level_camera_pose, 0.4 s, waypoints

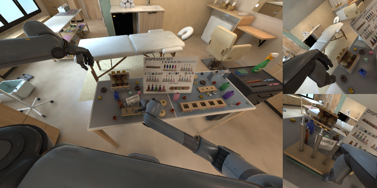R 2 613 328, -19 98 -5, -12 2 99, 52, tips 17 12 124, 27 80 125, 6 81 124, -15 73 121. L -306 333 460, 0 100 0, -24 0 -97, 26, tips 16 -25 124, 25 -68 125, 6 -68 125, -15 -69 121. Base. Camera 1522, 0 79 61, 100 0 0
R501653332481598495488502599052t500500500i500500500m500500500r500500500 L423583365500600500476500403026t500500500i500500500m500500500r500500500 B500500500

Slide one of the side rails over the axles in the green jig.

R500656332482598496488502599037t503531494i499482497m500489498 L423583365501600499475500403026t500499500i500501500
